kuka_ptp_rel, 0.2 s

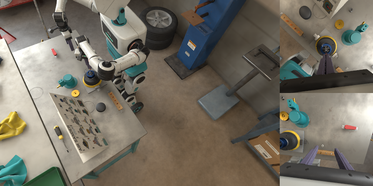R joints 106 57 -95 121 -79 93 -116, 379 -232 168, 0 0 -100, -1 -100 0, 70. L joints 110 17 -99 113 -73 80 146, 339 17 157, -1 0 -100, 81 -59 -1, 2. Torso joints 396. Base. Camera 526 801 1203, -32 -34 -88, -83 56 8

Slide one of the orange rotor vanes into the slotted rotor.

R: PTP_REL {A1 -0.03, A2 0.15, A3 -0.01, A4 0.04, A5 -0.03, A6 -0.03, A7 -0.11}
L: PTP_REL {A1 -1.06, A2 -0.67, A3 -1.06, A4 0.09, A5 -1.55, A6 -1.10, A7 0.76}
L: GRIP(0.0)
